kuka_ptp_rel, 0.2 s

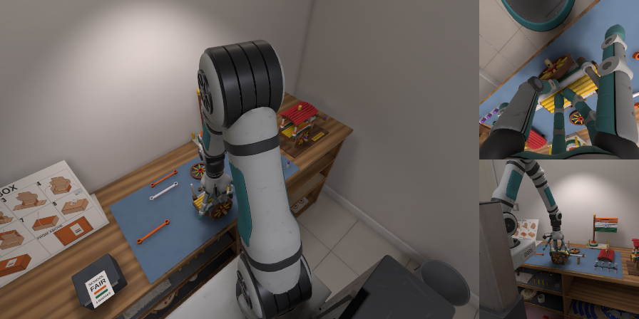R joints 18 22 131 0 28 -17, 431 -119 131, 0 0 -100, 100 -2 0, 14, tips 0 -14 147, 100 -33 140, 8 12 147, -9 12 146, -100 -33 140. Torso joints 742. Base. Camera 2 135 887, 51 -43 -74, -65 -76 0

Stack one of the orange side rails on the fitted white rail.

GRIP(17.5)
SET_thumb({thumb_x 0.0, thumb_y -0.9, thumb_z 0.6})
SET_index({index_x 5.1, index_y -2.1, index_z -4.1})
SET_little({little_x -5.1, little_y -2.1, little_z -4.1})
